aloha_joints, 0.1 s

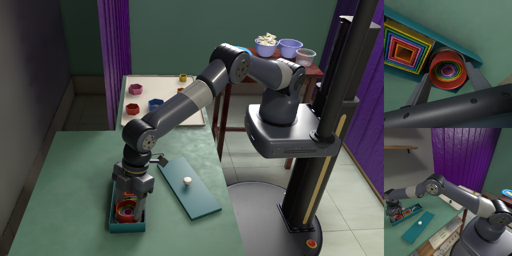R joints -36 73 31 2 63 -9, 631 421 47, 17 15 -97, -69 72 -1, 65. Torso joints 486. Base. Camera 581 1075 754, -14 -82 -56, -99 13 6
[-0.627, 1.271, 0.549, 0.028, 1.095, -0.149, 0.59, 0.486, 0.000, 0.000, 0.000]

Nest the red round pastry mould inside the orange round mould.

[-0.629, 1.271, 0.556, 0.027, 1.088, -0.147, 0.56, 0.486, 0.000, 0.000, 0.000]
